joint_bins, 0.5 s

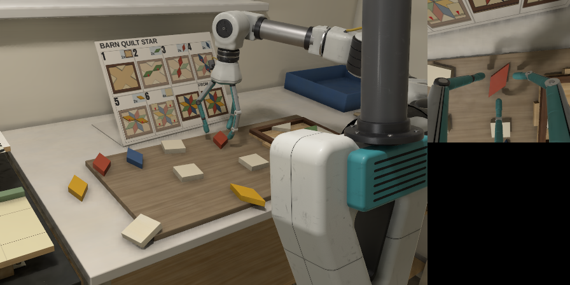R joints 113 41 -96 68 -84 92 -30, 703 -247 832, 0 0 -100, -55 -84 0, 70, tips 0 -41 200, 36 21 199, -36 21 200. Torso joints 179. Base. Camera -221 447 1316, 74 -53 -41, -56 -83 7

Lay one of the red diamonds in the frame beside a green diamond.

123 129 127 131 126 122 129 86 128 134 128 125 126 128 133 125 128 128 128 128 128
